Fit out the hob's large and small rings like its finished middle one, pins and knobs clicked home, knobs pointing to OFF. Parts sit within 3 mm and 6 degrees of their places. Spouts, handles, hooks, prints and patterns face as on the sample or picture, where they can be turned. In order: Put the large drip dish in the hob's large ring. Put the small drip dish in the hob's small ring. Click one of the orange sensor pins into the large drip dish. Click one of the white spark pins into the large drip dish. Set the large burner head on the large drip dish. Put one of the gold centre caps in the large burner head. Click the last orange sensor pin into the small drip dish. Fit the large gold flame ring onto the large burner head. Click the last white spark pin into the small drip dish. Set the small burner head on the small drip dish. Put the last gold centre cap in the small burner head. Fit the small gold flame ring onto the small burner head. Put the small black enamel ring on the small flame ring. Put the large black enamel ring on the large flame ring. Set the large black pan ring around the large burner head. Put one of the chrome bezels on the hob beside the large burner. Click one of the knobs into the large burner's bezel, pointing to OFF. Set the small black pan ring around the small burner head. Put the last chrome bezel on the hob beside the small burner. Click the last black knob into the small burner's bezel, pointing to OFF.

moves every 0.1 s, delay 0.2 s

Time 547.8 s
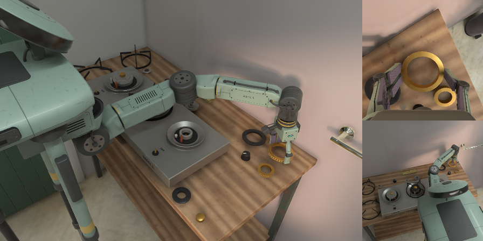C541 R594702443511599502516501401092e502649466

R454484529e461485540
R455484528e460487535
R455485528e459489532
R455485527e458490528
R455484528e457491525
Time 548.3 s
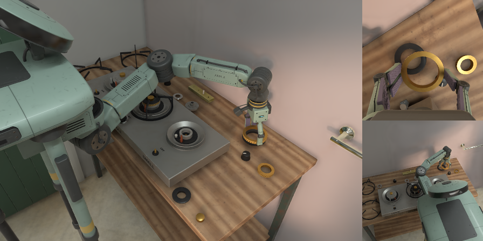C541 R569693458511599502516500401092e481641489

R454484528e455492523
R455485528e455492519
R455485528e453494517
R456484528e454496514
R455484528e453496511
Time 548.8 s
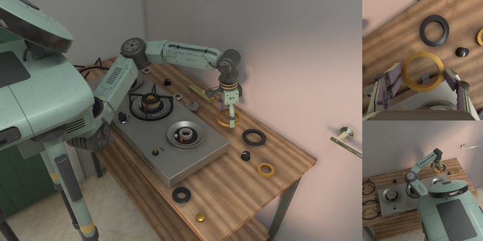C541 R545685473511599502516500401092e457636503

R455485528e453498508
R455485528e453500506
R456485528e454502504
R455486528e454502501
R454489529e454504499
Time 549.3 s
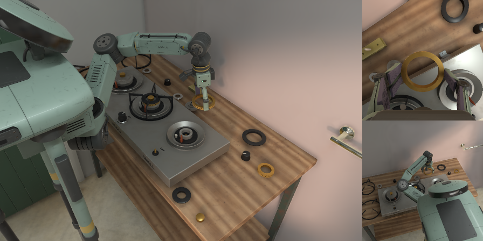C541 R520677489511599502516500401092e430634508

R455492529e455506497
R453495529e455509495
R453498529e456511493
R453499530e458513492
R455499529e461509489
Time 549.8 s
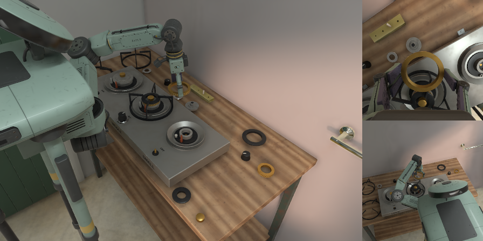C541 R495673504511599502515500401092e405638507

R454500529e458497481
R454500529e461497480
R454499529e466503482
R455500529e468496478
R454500529e471495478
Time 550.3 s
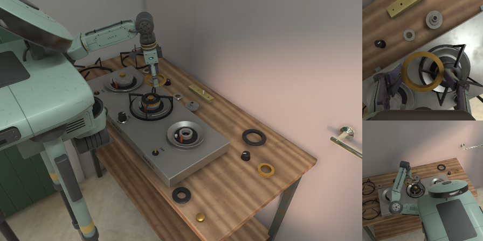C541 R469673520511599502515500401092e381641499

R453499529e476503483
R454500529e480504485
R454501530e482495482
R459504526e485494484
R468509520e489504491
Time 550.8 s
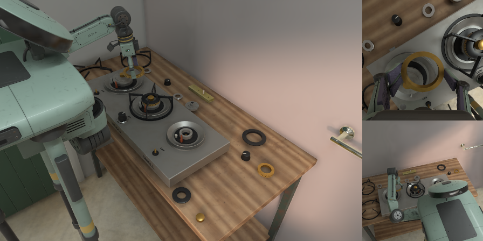C541 R444673536511599501515500401092e367642489

R480512513e493508496
R491511506e496506498
R498506501e498502499
R501503499
hold
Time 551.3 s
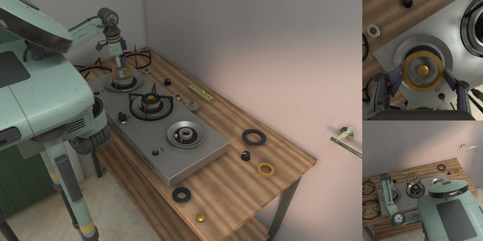C541 R431678544511599501516500401092e361643484

hold
hold
hold
R500506500
R499512500
R499514500
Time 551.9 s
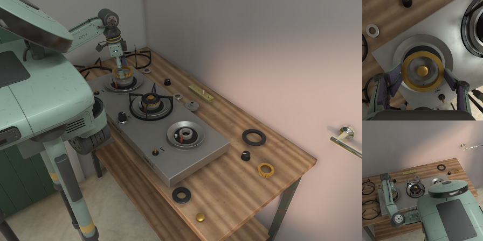C541 R431679544510599502516500401092e361643484

R500511499
R500506499
R499502500
hold
hold
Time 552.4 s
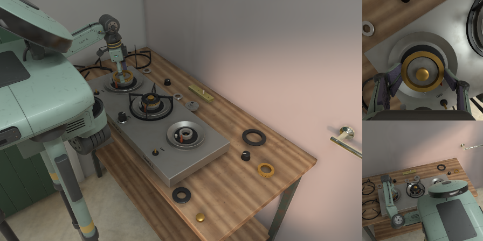C541 R431684544510599502516500401092e360647484

R500500500500500500512
hold
hold
hold
R500498500
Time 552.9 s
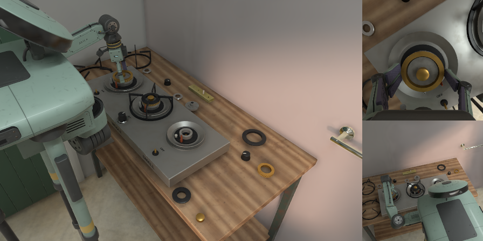C541 R431684544510599502516500401100e360647484

R500489500
R501477500e505486500
R504464500e509478501
R510458499500501500460e514476504
R526468498500501501460e522480512
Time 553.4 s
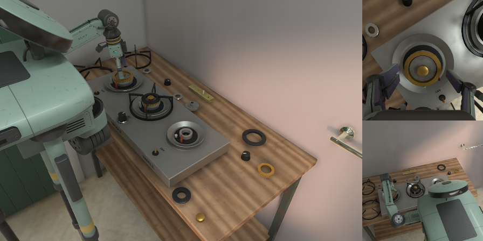C541 R431677544510599502516500401104e361644484

R543484498500502502460e530485519
R551500498500502502460e533490522
R553509498500502501460e533495522
R552511498500502501460e535497522
R552512498500502501460e537498521
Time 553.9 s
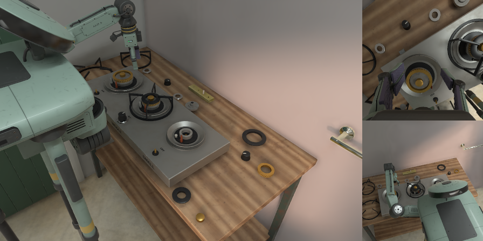C541 R451667543508600501513500401079e374634492

R553512497500502501460e539499519
R553512497500502501500e542500518
R553512497500502501500e544501516
R552512497500502501500e545502514
R553512498501502501500e547503512
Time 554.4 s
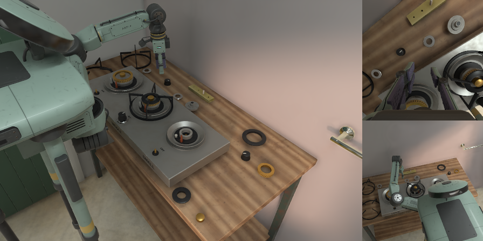C541 R480674542505600500509500400034e395633503

R552512498501502501500e548504509
R552512497500502501500e550505506
R552512498500502501500
R552514498501502501500
R549517498501502501500
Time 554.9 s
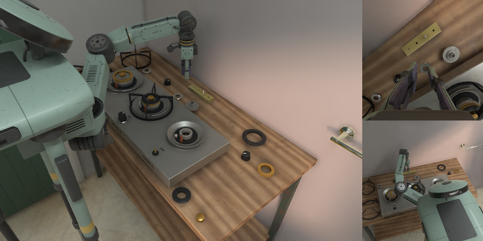C541 R509680540502600499505499400026e422635509

R536522499
R521525500501501500500e519511500
R509520501e507507501
R502512500e501504502
R499505500
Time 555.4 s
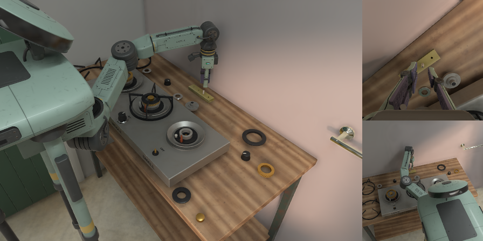C541 R529691540499600500502500400026e444641509

R499502500
hold
hold
hold
R499510500
R499519500
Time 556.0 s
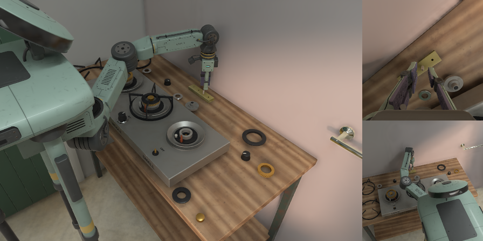C541 R529693539500600501502501400026e444643509

R499518501499500500500
R500511500
R500505500
hold
hold
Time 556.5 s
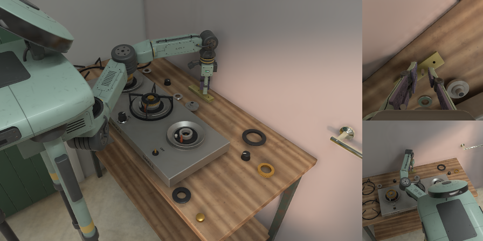C541 R528700540500600500502500400026e443646510

R500500500500500500491
R500501500
hold
hold
R500500500500500500483
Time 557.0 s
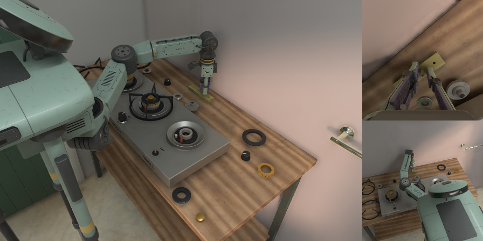C541 R528701540500600500502500400016e443647510

hold
hold
hold
hold
hold
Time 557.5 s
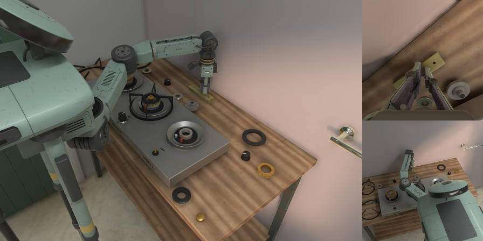C541 R528701540500600500502500400007e443647510

hold
hold
R500499500
R500492500
R499486499
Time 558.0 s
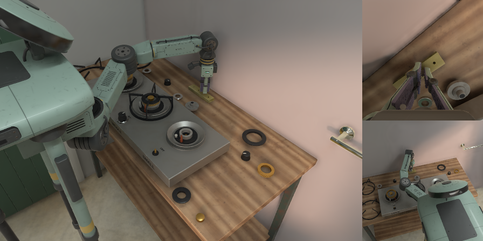C541 R528701540500600500502500400006e443647510

R497485492e496489498
R494487483500502500500e489487499
R489488468500504500500e481489501
R485488456500506500500e476489501
R482488449499507501500e475487499
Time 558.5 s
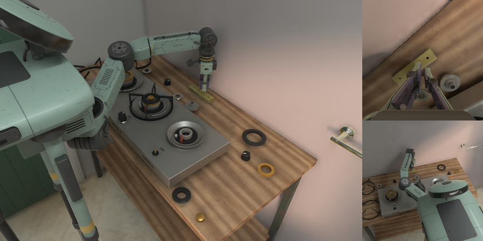C541 R527694534500600500500500400006e441643510

R482487448499506501500e478488498
R482488448499506501500e481489497
R482488449499507501500e484489497
R482487448498507500500e486489496
R483488449498506500500e489489496
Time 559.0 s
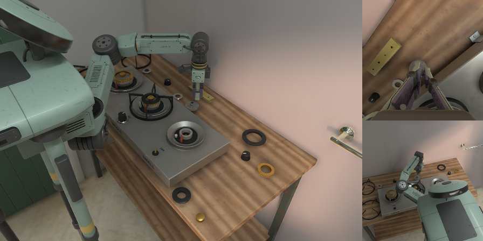C541 R517688507500600501488501401006e428636509

R482488447499507501500e495498499
R482488448499507501500e500507503
R483488448499506500500
R483487448499506500500
R482488447499507501500e506488495
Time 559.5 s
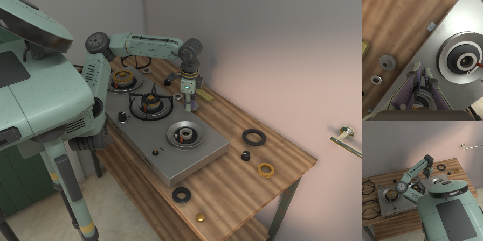C541 R508682481500600501477501403006e423633508

R483490449499507501500e508487494
R485496456499506501500e512496498
R489502465499504500500e517510504
R495507481498502500500e513514506
R498508493e507510503
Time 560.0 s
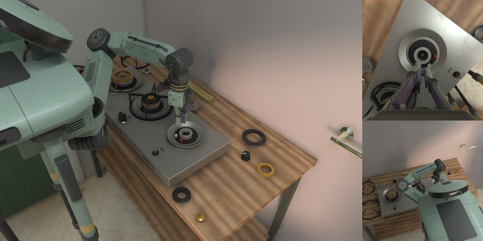C541 R498677453500600501465501406006e426628506

R500506499
R501502500500500500500
hold
R500500500
hold
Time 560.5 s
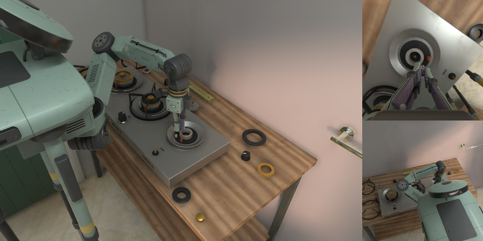C541 R498679449500600500464500407006e430632508

hold
R500506500
R500512500
R500514500
R499513500
R499512500
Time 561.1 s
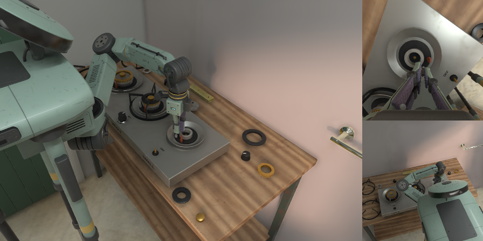C541 R497683449500600500464500407006e430634508

R501513500
R501509500
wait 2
R501503500
R501499500
hold
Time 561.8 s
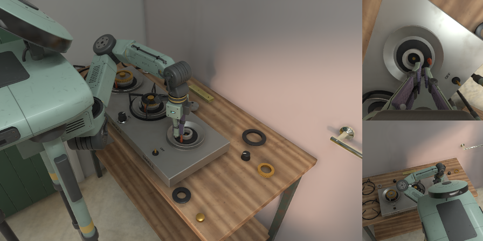C541 R497686449500600500464500407006e430635509

R500498500
hold
hold
R500500500
hold
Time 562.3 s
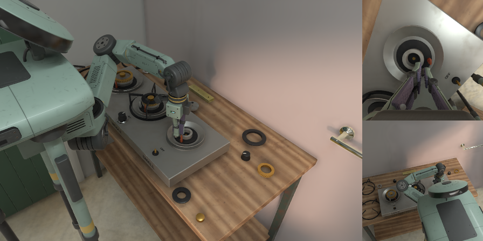C541 R497686449500600500464500407006e430636509

hold
hold
R500500500500500500510
R500500500500500500509
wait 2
R500496500
